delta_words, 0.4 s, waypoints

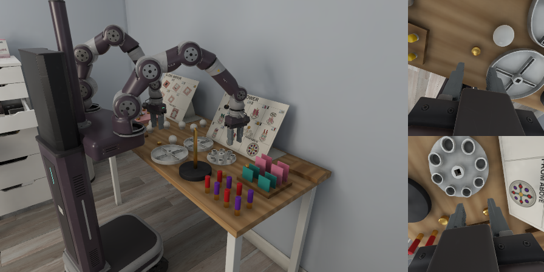R 148 491 1089, -1 100 0, 85 1 53, 42. L -238 490 1265, -1 100 0, 80 0 -60, 42. Base. Camera 600, 0 40 92, 100 -1 0

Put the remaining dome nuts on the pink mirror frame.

R right 50 down 16 near 42 L right 2 down 36 away 3 tipaway 0 B500500500
